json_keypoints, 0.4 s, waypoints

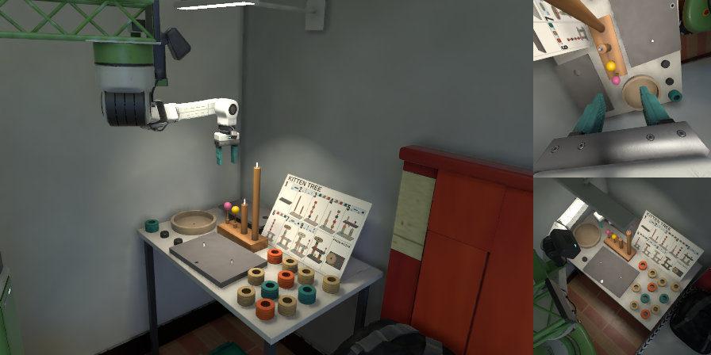R 747 457 1080, 0 0 -100, -98 -20 0, 58. Base. Camera 248 -1079 1541, 39 87 -31, 92 -40 4
{"arm": {"points": [746.9, 457.0, 1200.3, 785.2, 465.0, 1080.3, 708.7, 449.7, 1080.2]}, "base": [0.0, 0.0, 0.000]}

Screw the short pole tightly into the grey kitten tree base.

{"arm": {"points": [806.4, 394.2, 1065.0, 845.5, 390.9, 945.0, 767.8, 397.9, 944.9]}, "base": [0.1, 0.0, 0.000]}
